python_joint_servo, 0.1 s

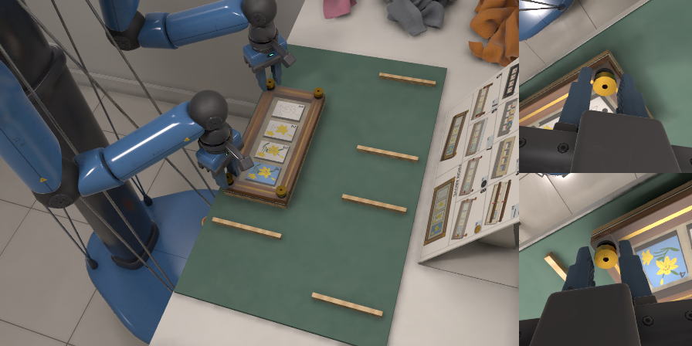R joints -39 -7 113 0 -107 -124, 321 -22 72, 0 0 -100, 30 95 0, 29. L joints 13 -17 122 0 -105 123, 321 273 71, 0 0 -100, 68 73 0, 29. Torso joints 741. Base. Camera 724 -620 1074, -27 51 -82, 94 33 -11
right.servo_j([-0.677, -0.118, 1.976, 0.000, -1.860, -2.160])
right.gripper.move(0.029)
left.servo_j([0.234, -0.289, 2.126, 0.001, -1.840, 2.155])
left.gripper.move(0.029)
torso.move(0.741)
base.move(0.000, 0.000, 0.000)

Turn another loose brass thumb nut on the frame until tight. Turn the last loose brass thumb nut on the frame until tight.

right.servo_j([-0.677, -0.117, 1.977, -0.001, -1.862, -2.448])
right.gripper.move(0.010)
left.servo_j([0.234, -0.288, 2.128, 0.002, -1.842, 2.451])
left.gripper.move(0.009)
